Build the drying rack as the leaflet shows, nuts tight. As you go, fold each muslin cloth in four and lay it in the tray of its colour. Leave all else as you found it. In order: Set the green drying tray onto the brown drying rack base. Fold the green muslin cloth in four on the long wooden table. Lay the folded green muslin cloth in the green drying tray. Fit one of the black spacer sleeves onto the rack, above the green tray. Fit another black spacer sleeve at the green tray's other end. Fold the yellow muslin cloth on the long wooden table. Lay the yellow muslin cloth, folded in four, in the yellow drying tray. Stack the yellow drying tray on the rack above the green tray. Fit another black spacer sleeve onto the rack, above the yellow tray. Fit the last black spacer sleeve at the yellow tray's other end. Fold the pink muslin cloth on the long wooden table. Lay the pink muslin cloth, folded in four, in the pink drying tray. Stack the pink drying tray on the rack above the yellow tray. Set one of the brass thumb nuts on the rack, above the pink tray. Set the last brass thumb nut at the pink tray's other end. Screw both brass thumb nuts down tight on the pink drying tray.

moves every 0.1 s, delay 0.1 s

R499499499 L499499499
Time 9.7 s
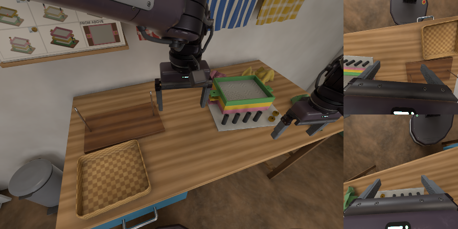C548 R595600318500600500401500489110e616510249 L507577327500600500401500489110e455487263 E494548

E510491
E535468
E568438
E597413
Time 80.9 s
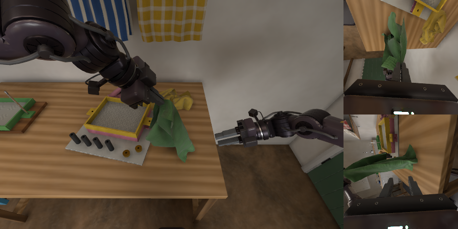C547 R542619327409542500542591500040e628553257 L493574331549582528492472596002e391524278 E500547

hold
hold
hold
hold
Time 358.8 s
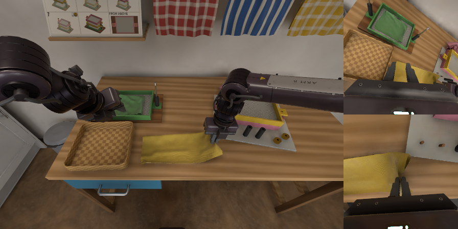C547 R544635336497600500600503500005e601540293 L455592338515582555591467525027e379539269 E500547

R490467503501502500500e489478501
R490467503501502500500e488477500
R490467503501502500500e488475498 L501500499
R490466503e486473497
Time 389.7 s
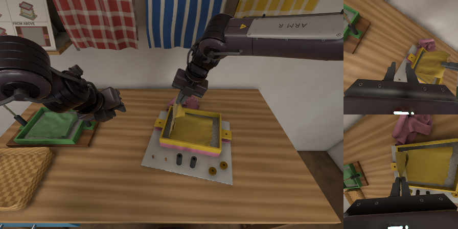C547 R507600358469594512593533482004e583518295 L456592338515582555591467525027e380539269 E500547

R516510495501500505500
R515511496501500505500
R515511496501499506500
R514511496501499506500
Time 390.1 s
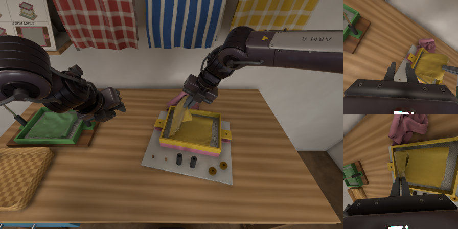C547 R515605356460591513589541482004e593522292 L456592338515582555591467525027e380539269 E500547

R514511495502500505500
R515511496502500505500e516509492
R515511496501500505500
R514511496501500506500
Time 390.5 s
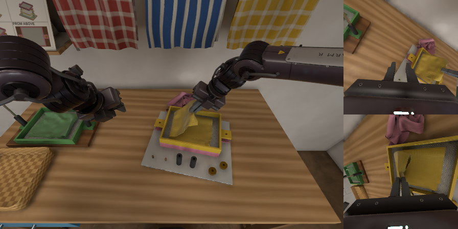C547 R521610355453587515586549484004e601527288 L456592338515582555591467525027e379539269 E500547

R513512496501500506500
R513512496501500506500
R513512496501500506500
R513512496502499506500e514520492
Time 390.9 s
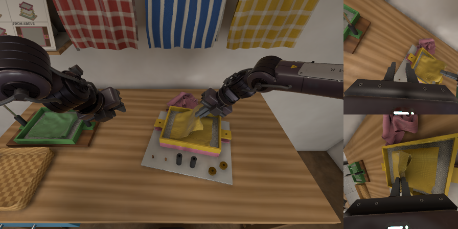C547 R527615354446582516581557485004e608532284 L456592338515582555591467525027e379539269 E500547

R513512496502499505500e513520492
R513512496501500505500e509514493
R511510497501500505500
R508507498501500504500
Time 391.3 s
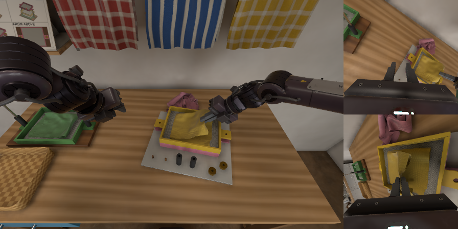C547 R532621353440578517577562487004e614539280 L455592338515582555591467525027e379539269 E500547

R506505497501500503500
R503502498
hold
hold
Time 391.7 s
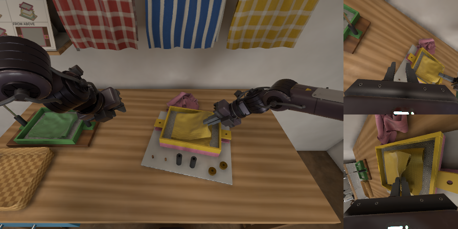C547 R535624352435574518573567488004e617542277 L455592338514582555591467525027e379539269 E500547

hold
hold
R499499500
R498499500
hold
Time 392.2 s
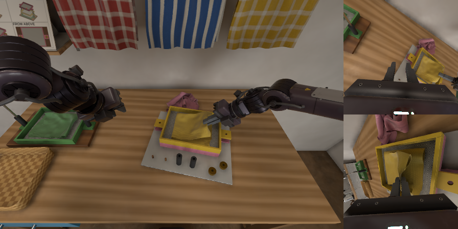C547 R535624352436574518573567488004e616542278 L456592338514582555591467525027e379539269 E500547

hold
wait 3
R501501498
R502503498500500501500
R503504499
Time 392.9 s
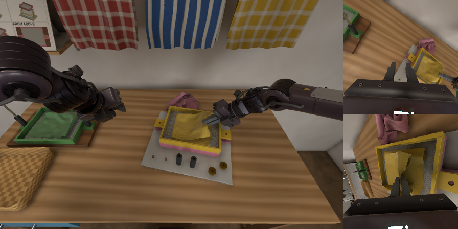C547 R535624352436574518573567488004e616542278 L456592338515582555591467525027e379539269 E500547

R503505499500500501500
R503505498500500502500
R504506498501500502500
R504507499
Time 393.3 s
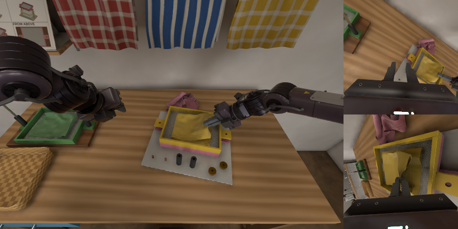C547 R536627352434573518572568488004e617544277 L456592338515582555591467525027e379539269 E500547

R503507499500500501500
R502506499500500502500
R501506499
R501505498e500507501
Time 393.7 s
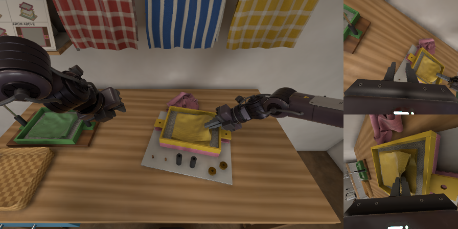C547 R538630352432571518570570488004e617545277 L455592338515582555591467525027e379539269 E500547

R501503498e501509500
Re499506501
hold
hold
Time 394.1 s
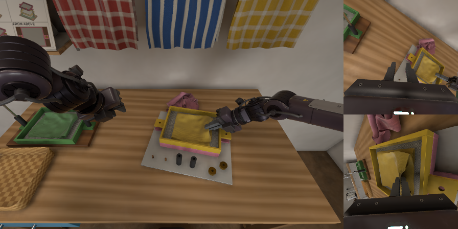C547 R538632352432571518570570488004e618548276 L455592338514582555591467525027e379539269 E500547

R500499499501500500514
hold
hold
hold
hold
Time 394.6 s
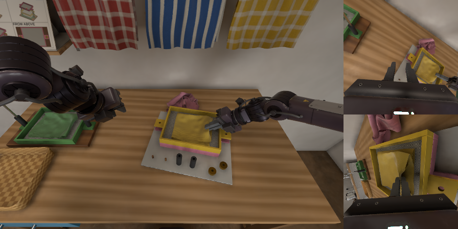C547 R538632352432571519570570489004e618548276 L455592338514582555591467525027e379539269 E500547

hold
hold
hold
R503498498
R507496497
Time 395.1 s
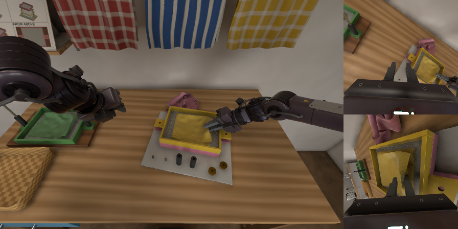C547 R538632352432571519570570489018e618548276 L455592338514582555591467525027e379539269 E500547

R512493496
R515491496
R517489495501500499500
R517487495502500497500
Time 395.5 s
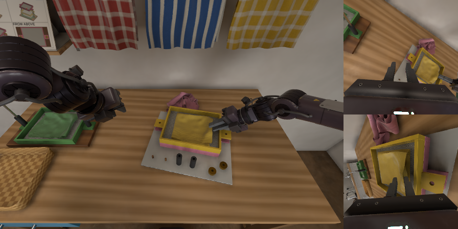C547 R544629350432571519570570489018e620547273 L455592338515582555591467525027e379539269 E500547

R517486495502500496500
R515485494503500495503
R513484493505501492500
R512484493506502489506
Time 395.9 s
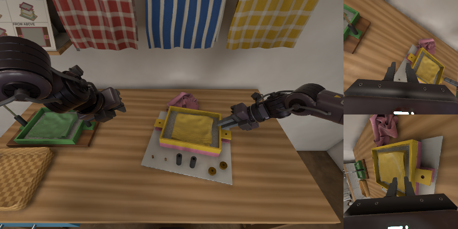C547 R551623348437575523575566492018e624545266 L455592338514582555591467525027e379539269 E500547

R511484492506503487500
R510484492507503486504
R509484493507502487500
R508486493506502489500
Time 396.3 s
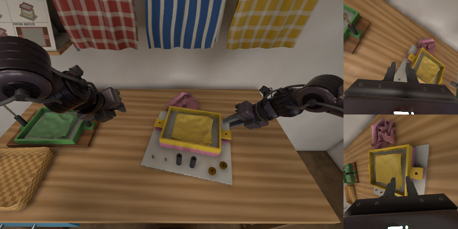C547 R556616345454582533586551494027e626543259 L455592338514582555591467525027e379539269 E500547

R506489494504502491500e500493497
R504492496503501493500
R502495498
hold
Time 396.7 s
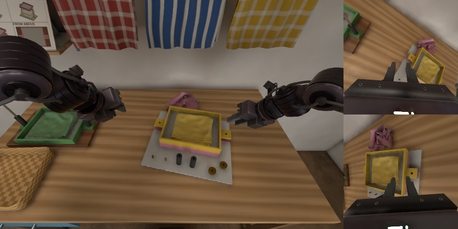C547 R559611344465585539592540495027e627541257 L456592338515582555591467525027e379539269 E500547

hold
R499500499502501498500 L505502501501501501500
R497501498503502496500 L510506503502503502500
R496503498504502495500 L514509506504505503500
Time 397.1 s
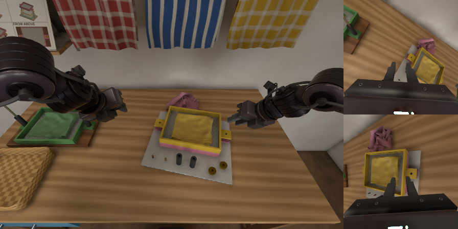C547 R559612343467585541592538495027e627541257 L457593339514582556592468523027e380539270 E500547

R496504499506503494500 L518511508505506504500
R496504499507503493500 L521514509505507506500
R496504499507503493500 L524515510505507506500
R496504498508504492500 L524515510506507506500
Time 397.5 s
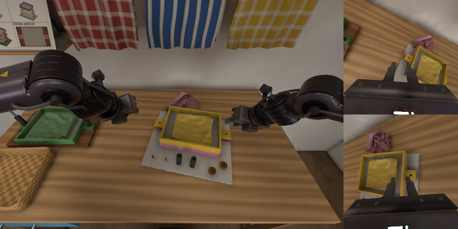C547 R557613343477584550595530494027e627541258 L466598343514579560596474512027e385540278 E500547

R495504498508504492500 L524515510506508505500
R495503498508504492500 L524514510506508505500e520501520
R495503498508504492500e492500517 L524514510506508506500e520503520
R495504498507504492500e491501520 L525514510506508506500e522505519
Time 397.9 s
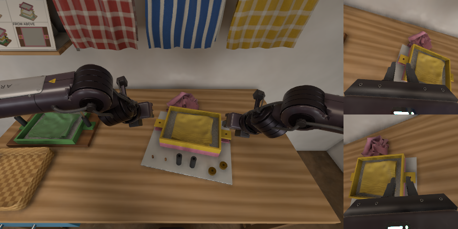C547 R555615343490579561598519491027e624539263 L476605348514575565598482499027e393541287 E500547

R495505499507504492500e487498524 L524516510506507505500
R496506500507504492500e482494529 L521518510506507505500
R496507501506505492500e478494532 L518519510505507506500
R497507501505506493500 L515520509505506505500
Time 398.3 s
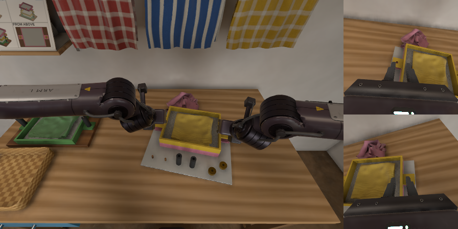C547 R553618343504573569599508486027e619538273 L486613353515571569599491487027e402544295 E500547

R497506502504505494500 L513519508504505504500
R497505501503504495500 L510515505503504504500
R498504500503503496500 L507509503503503503500
L503504501
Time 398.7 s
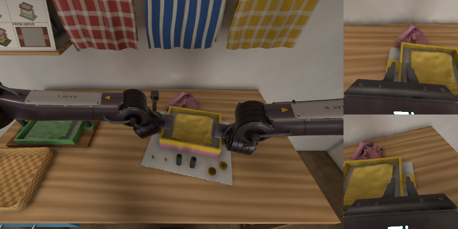C547 R552621344514568572598501480027e609538285 L492621357515568572598499480027e409547299 E500547

hold
hold
R499499499 L500499499
hold
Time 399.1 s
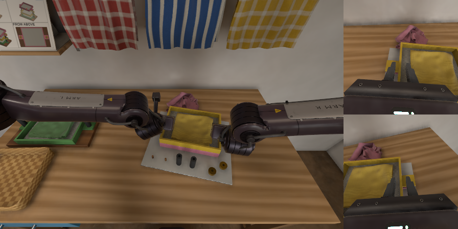C547 R552622344516567573598500479027e607538287 L492622357516567572598500479027e409548300 E500547

R499501500 L500501500
R500503500 L500503500
R500505501500500500497 L500505501500500500497
R500507502 L501508502
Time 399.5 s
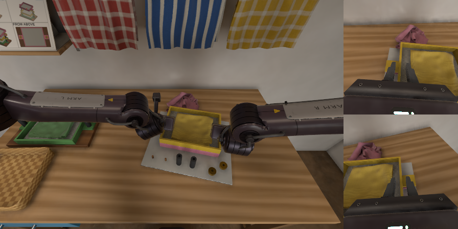C547 R552623344516567573598500479027e607538287 L493622357516567572598500479027e410548300 E500547

R500509503 L501510503
R501511504 L500511503
R501511504 L500511504
R501511503 L501511504
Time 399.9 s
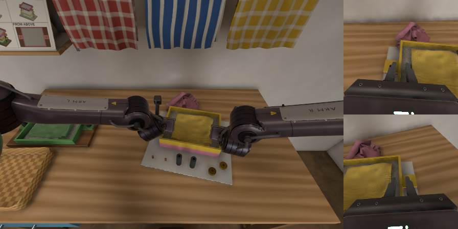C547 R553627347516567573598500479024e607540288 L493627359516567572598500479024e411550300 E500547

R500511503 L501511503
R500510504 L500510503
R500508503e501508501 L500508503
R500506501e503510501 L500506502
